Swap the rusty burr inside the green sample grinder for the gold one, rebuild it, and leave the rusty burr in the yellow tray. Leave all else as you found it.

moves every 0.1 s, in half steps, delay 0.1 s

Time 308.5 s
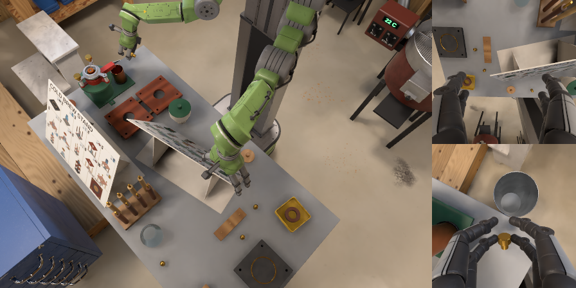C565 R404785506465593511529500596017t519483646i518517646m482519647r482482647e503711503 L512719334500600500430500572126t518574647i518426647m482426647r482574647e547677399

R508498499510500537500m500493498
R510498499512500537500m500492498
R510500499512500539500
R510500501510498539500r500508497
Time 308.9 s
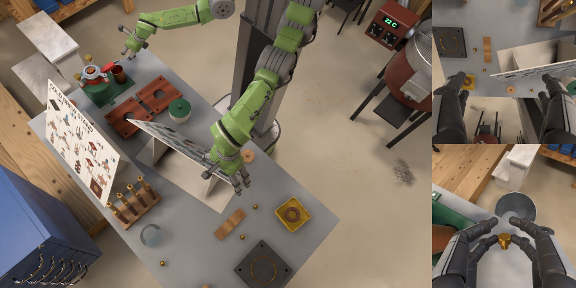C565 R405785506445582517529500596017t519483646i518517646m482519647r482482647e512711505 L512719334500600500430500572126t518574647i518426647m482426647r482574647e547677399

R510500501510498537500m500492497
R510502499510500537500m500491497
R508502497510500537500
R508502499510500537500
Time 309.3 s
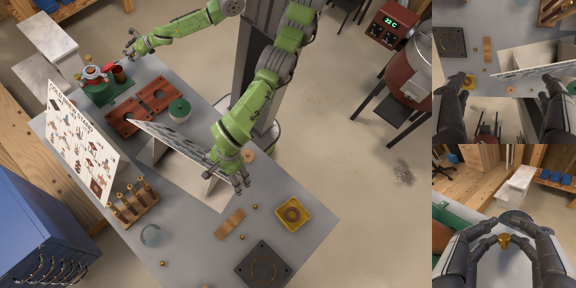C565 R406784506423559523529500596017t519483646i518517646m482518647r482482647e521712510 L512719334500600500430500572126t518574647i518426647m482426647r482574647e547677399

R508502499510500539500r500509497
R508502499510500539500m500490497
R506502499510500537500
R506500501509500533500
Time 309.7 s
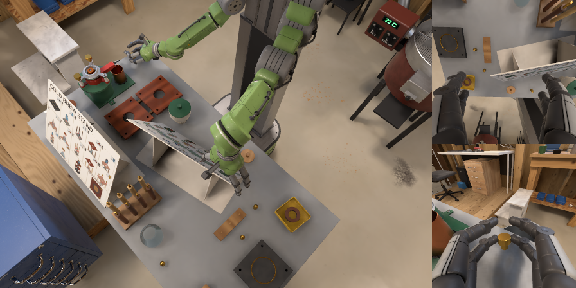C565 R408784505410534527528500596017t519483646i518517646m482518647r482482647e518714513 L512719334500600500430500572126t518574647i518426647m482426647r482574647e547677399

R504502500507500527500r500510497
R504506498504500517500
R502510500m500490496
R502514502m500489496
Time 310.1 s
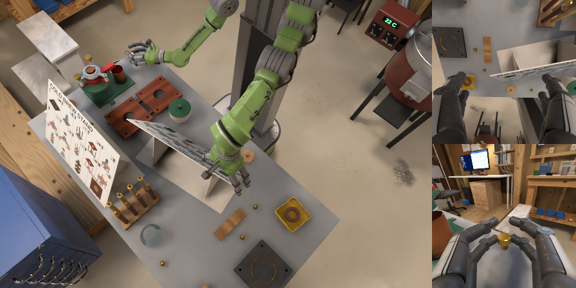C565 R408785505406518528528500596017t519483646i518517646m482518647r482482647e512716511 L512719334500600500430500572126t518574647i518426647m482426647r482574647e547677399

R502516502r500511497
hold
hold
R500502502500500500500
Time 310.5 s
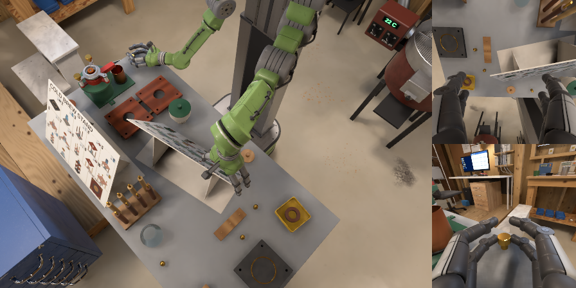C565 R408787505406518528528500596017t519483646i518517646m482518647r482482647e511717510 L512719334500600500430500572126t518574647i518426647m482426647r482574647e547677399

Rt500498500i500502500m500490496r500510496
Rt500493500i500508500m500497497r500504497
Rt500491500i500509500m500500497r500501497
Rm500501498r500499498
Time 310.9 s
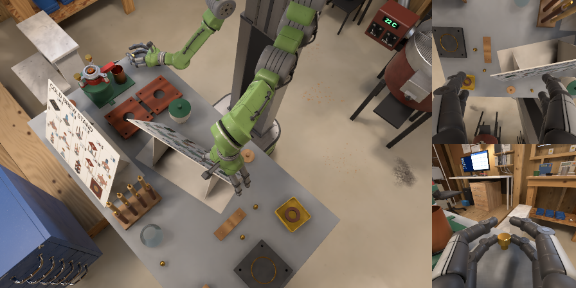C565 R408787505406518528528500596025t519479646i518520646m482519646r482482646e510717510 L512719334500600500430500572126t518574647i518426647m482426647r482574647e547677399

R502500502m500502499r500498499
Rm500503500r500497500
Rm500504500r500497500
R500494502498500496500m500505502r500495501
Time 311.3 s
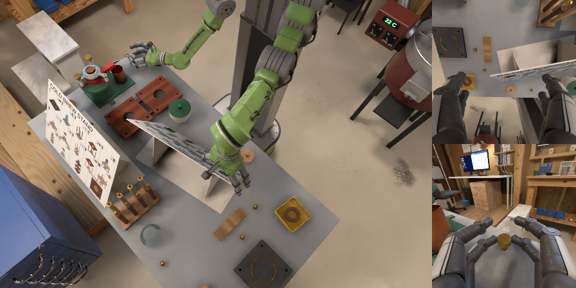C565 R408788505406518528528500596035t519474646i518526647m482521644r482479645e510717510 L512719334500600500430500572126t518574647i518426647m482426647r482574647e547677399

R498486502497500488500m500504502
R496476504494500477500r500497502
R495470506491502469500r500498501
R498472504489500467500
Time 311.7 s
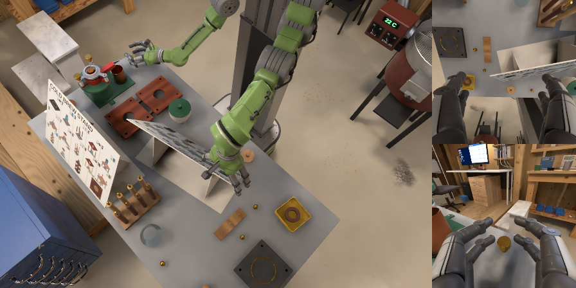C565 R408786505408527528529500596036t519474646i518526647m482526646r482475646e516715512 L512719334500600500430500572126t518574647i518426647m482426647r482574647e547677399

R498478502489500467500
R496486502490500465500
R496494502488500465500
R498498502488500465500
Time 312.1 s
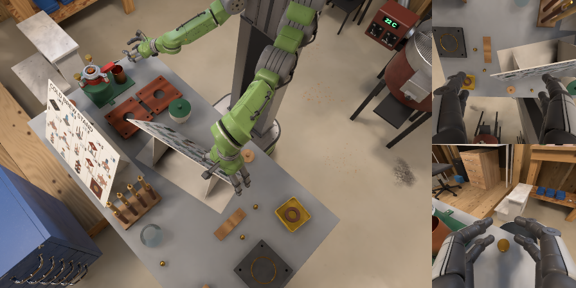C565 R407781506419554525529500596036t519474646i518526647m482526647r482474647e522711510 L512719334500600500430500572126t518574647i518426647m482426647r482574647e547677399

R498498500490500463500
R500498500490498463500
R500498500488498463500
R500500502488500463500
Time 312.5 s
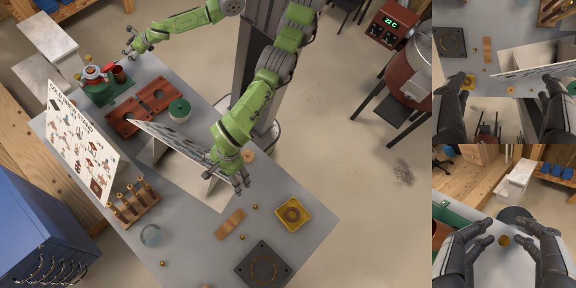C565 R407782506436575519529500596036t519474646i518526647m482526647r482474647e518710506 L512719334500600500430500572126t518574647i518426647m482426647r482574647e547677399

R498500502490500463500
R498500502490498463500
R496500502490500463500
R498502502490500463500
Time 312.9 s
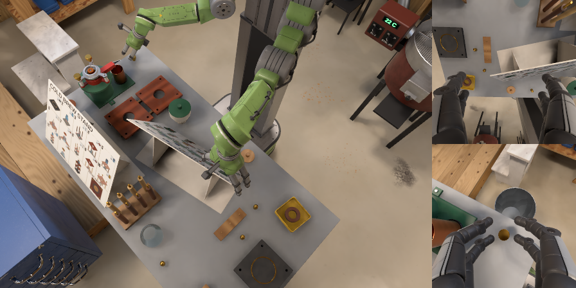C565 R407782505455589513528500596036t519474646i518526647m482526647r482474647e510711504 L512719334500600500430500572126t518574647i518426647m482426647r482574647e547677399

R500500502490500463500
R500500502490500463500
R500502502490500465500
R500502502491500471500
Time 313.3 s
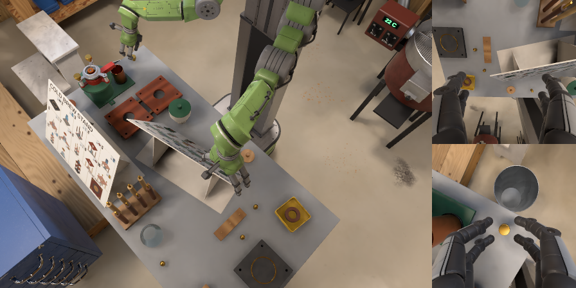C565 R407783505483599505528500596036t519474646i518526647m482526647r482474647e492710502 L512719334500600500430500572126t518574647i518426647m482426647r482574647e547677399

R500502504494502477500
R500500502498500484500
R502498502497500490500
R502498502499500494500
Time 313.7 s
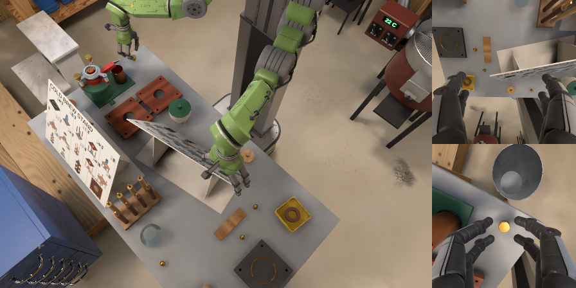C565 R407783505498600501528500596036t519474646i518526647m482526647r482474647e485709503 L512719334500600500430500572126t518574647i518426647m482426647r482574647e547677399

hold
hold
hold
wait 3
R508510499t500503500i500496500m500496500r500504500
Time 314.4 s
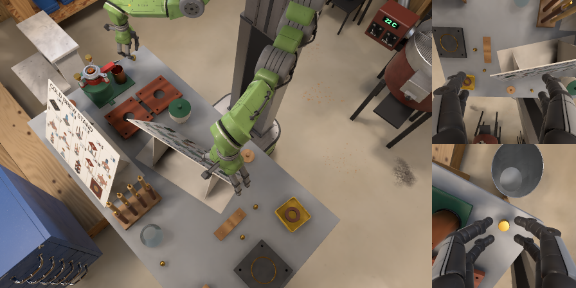C565 R408783505501600500528500596036t519474646i518526647m482526647r482474647e483709503 L512719334500600500430500572126t518574647i518426647m482426647r482574647e547677399

R512524497t500504500i500495500m500495500r500505500
R510530499t500504500
R504528500t500504500i500496500m500496500r500505500
R502526500t500504499i500494498m500494498r500506498
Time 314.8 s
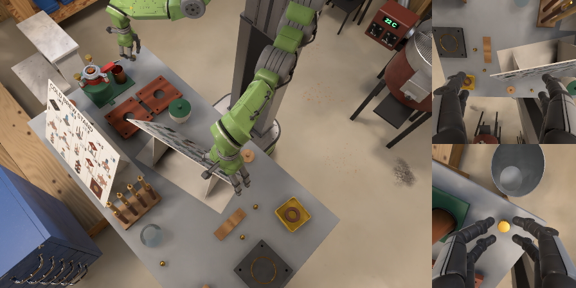C565 R409788505501600500528500596027t519478646i518521646m482521646r482478647e484710503 L512719334500600500430500572126t518574647i518426647m482426647r482574647e547677399

R500520500t500516494i500476490m500476490r500524490
Rt500502499i500497499m500497499r500503499
Rt500511496i500484494m500484494r500516494
Rt500493504i500513506m500512505r500488505
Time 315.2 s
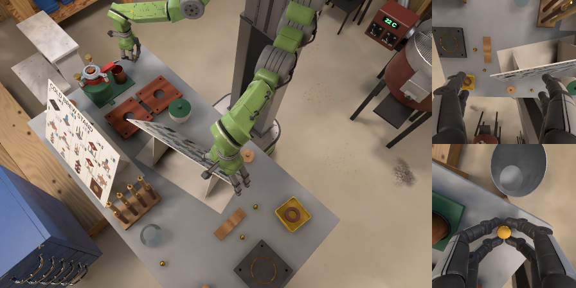C565 R409792505501600500528500596002t518488643i518507641m482507641r482493641e483710503 L512719334500600500430500572126t518574647i518426647m482426647r482574647e547677399

Rt500496503i500506504m500505504r500495504
Rt500498503i500504504m500504504r500496504
Rt500503501i500498501
Ri500496500m500496500r500504500
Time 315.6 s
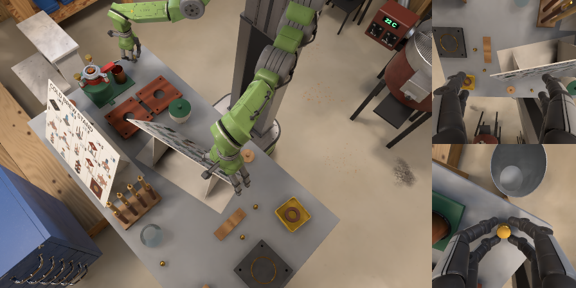C565 R409792505500600500528500596012t519485646i518513646m482513646r482487646e484710503 L512719334500600500430500572126t518574647i518426647m482426647r482574647e547677399

Rt500504500i500496500m500496500r500504500
Rt500505500i500496500m500496500r500504500
Rt500505500i500495500m500496500r500504500
Rt500505500i500495500m500496500r500504500
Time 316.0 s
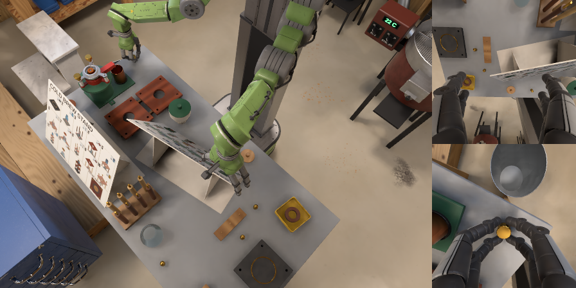C565 R409792505500600500528500596002t519490647i518509646m482509646r482491646e484710503 L512719334500600500430500572126t518574647i518426647m482426647r482574647e547677399

Rt500505500m500496500r500504500
Rt500512495i500483492m500483492r500517492
Rt500522487i500468480m500469480r500532480
Rt500529480i500460469m500460470r500540470
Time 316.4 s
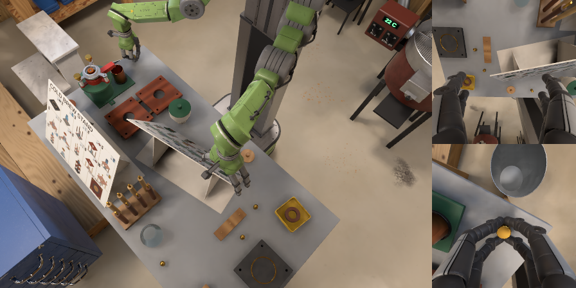C565 R409792505500600500528500596000t519494647i518506647m482506646r482494646e484710503 L512719334500600500430500572126t518574647i518426647m482426647r482574647e547677399

Rt500528481i500461470m500462471
R502496502i500461471m500462472
R502474502
R500448498500498500500t499526482
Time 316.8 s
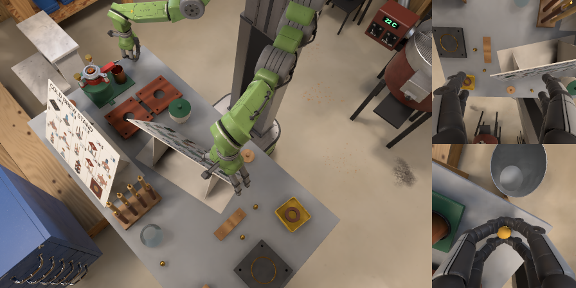C565 R409791505501600500528500596000t519496646i518505646m482505646r482495646e484710503 L512719334500600500430500572126t518574647i518426647m482426647r482574647e547677399

R495422485500488500500t499528481i500459468m500460469r500540469
R491406469500474500500t499531477i500456462m500457463r500543463
R485404448500458500500t500534474i500453457m500454458r500546458
R483408434500446500500t500535472i500451454m500453455r500548455
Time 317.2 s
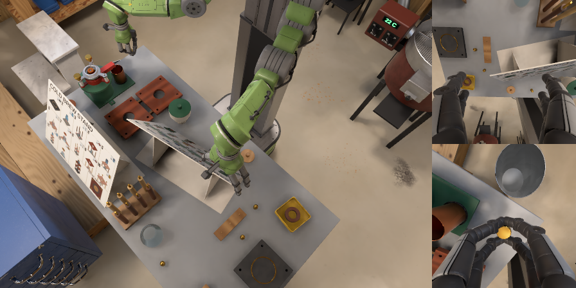C565 R408774500500600500515500599000t519496645i518505646m482504645r482495646e484706502 L512719334500600500430500572126t518574647i518426647m482426647r482574647e547677399

R479412430500442498500
R477412427500440498500
R477414425498440498500
R478418423498440498500
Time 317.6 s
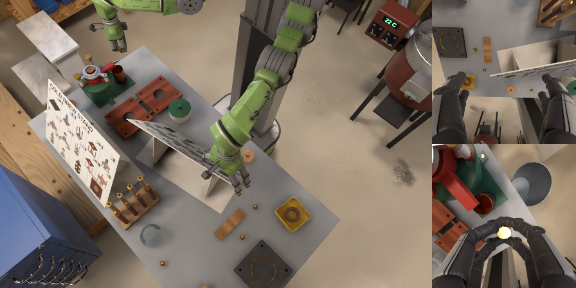C565 R403755485500600501473499596000t519497645i518505646m482504645r482496646e477700499 L512719334500600500430500572126t518574647i518426647m482426647r482574647e547677399

R476430415498440500500
R473448407498440500500
R472470403500442500500
R472486405500446500500
